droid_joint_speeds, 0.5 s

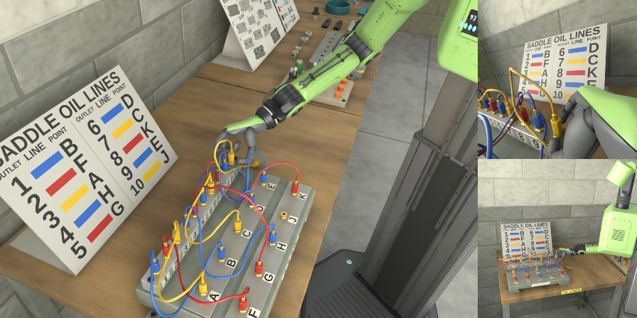R joints -24 32 106 -21 87, 441 -298 88, 55 45 -70, 72 -68 13, 16, tips 18 26 106, 17 68 108, 7 44 69, -10 42 60. Torso joints 869. Base. Camera 810 293 706, -42 -63 -65, -84 54 3

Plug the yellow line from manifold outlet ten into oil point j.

[-0.25, 0.43, 0.20, 0.01, 0.39, 0.85, 0.000, 0.002, 0.000, 0.000, 0.000, 0.000, 0.000, -0.001, 0.007, 0.000, -0.003, 0.008, 0.000, 0.000, 0.000, 0.000]
